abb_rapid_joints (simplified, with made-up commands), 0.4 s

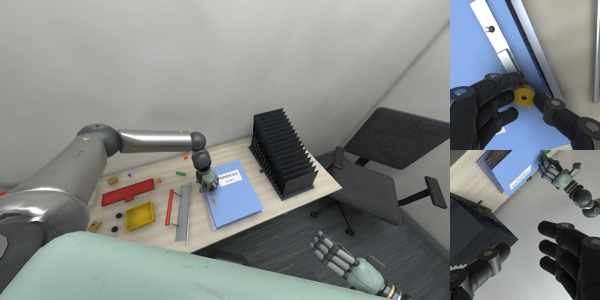R joints -15 97 -80 129 53 27 -8, 272 -276 240, 68 69 -26, -41 65 64, 32, tips 0 -26 145, 23 23 147, 0 24 147, -23 24 146. L joints 71 36 -100 97 -68 -16 59, 470 160 78, 0 -5 -100, 0 100 -5, 20, tips 0 19 144, 23 -14 145, 0 -19 147, -23 -14 145. Torso joints 855. Base. Head 10 50. Camera 129 12 797, 63 11 -77, 17 -98 0
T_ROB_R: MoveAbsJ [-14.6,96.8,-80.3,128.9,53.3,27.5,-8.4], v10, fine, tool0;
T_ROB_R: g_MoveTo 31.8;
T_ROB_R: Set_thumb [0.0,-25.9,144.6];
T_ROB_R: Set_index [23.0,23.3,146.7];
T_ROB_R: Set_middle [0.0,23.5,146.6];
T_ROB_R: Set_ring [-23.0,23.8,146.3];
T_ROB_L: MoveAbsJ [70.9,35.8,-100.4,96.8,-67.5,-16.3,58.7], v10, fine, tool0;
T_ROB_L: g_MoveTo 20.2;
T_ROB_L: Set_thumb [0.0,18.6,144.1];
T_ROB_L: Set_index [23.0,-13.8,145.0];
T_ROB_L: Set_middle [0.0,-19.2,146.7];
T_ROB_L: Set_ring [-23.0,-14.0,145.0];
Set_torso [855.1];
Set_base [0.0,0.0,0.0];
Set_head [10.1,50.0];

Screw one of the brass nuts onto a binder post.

T_ROB_R: MoveAbsJ [-14.6,97.0,-80.4,129.0,53.4,27.5,-8.4], v10, fine, tool0;
T_ROB_R: g_MoveTo 31.9;
T_ROB_R: Set_thumb [0.0,-25.6,144.5];
T_ROB_R: Set_index [23.0,23.1,146.4];
T_ROB_R: Set_middle [0.0,23.0,147.0];
T_ROB_R: Set_ring [-23.0,23.9,146.2];
T_ROB_L: MoveAbsJ [76.7,32.5,-108.2,94.9,-65.3,-10.2,12.4], v80, fine, tool0;
T_ROB_L: g_MoveTo 4.9;
T_ROB_L: Set_thumb [0.0,10.5,141.1];
T_ROB_L: Set_index [23.0,-12.8,144.8];
T_ROB_L: Set_middle [0.0,-11.2,144.6];
T_ROB_L: Set_ring [-23.0,-12.8,144.8];
Set_torso [854.0];
Set_base [0.0,-0.1,0.0];
